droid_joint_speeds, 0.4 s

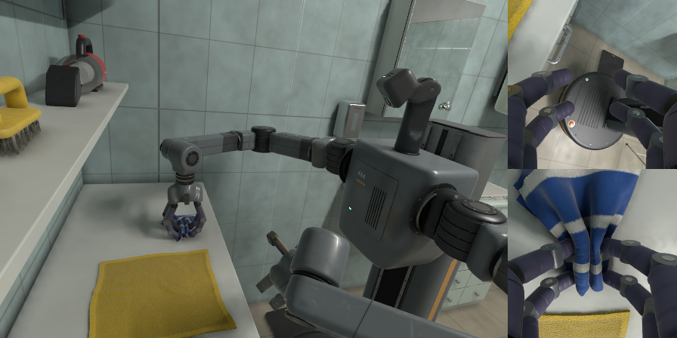R joints 80 63 -80 95 -93 93 31, 590 -283 882, -3 0 -100, -100 0 3, 26, tips 22 -27 175, 22 18 175, -22 22 175, -22 -31 175. L joints 88 81 -94 127 -57 66 -118, 397 89 960, -15 -63 -76, -86 -29 41, 45, tips 22 32 176, 22 -32 176, -22 -32 176, -22 32 176. Torso joints 554. Camera 690 588 1445, -32 -88 -35, -95 30 11

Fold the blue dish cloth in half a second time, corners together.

[-0.01, 0.04, 0.01, 0.05, 0.01, -0.01, 0.01, 0.82, 0.000, -0.003, 0.003, 0.000, 0.002, 0.002, 0.000, 0.000, 0.000, 0.000, 0.000, 0.000, 0.00, 0.00, 0.00, 0.00, 0.00, 0.00, 0.00, 0.70, 0.000, 0.000, 0.000, 0.000, 0.000, 0.000, 0.000, 0.000, 0.000, 0.000, 0.000, 0.000, 0.000]
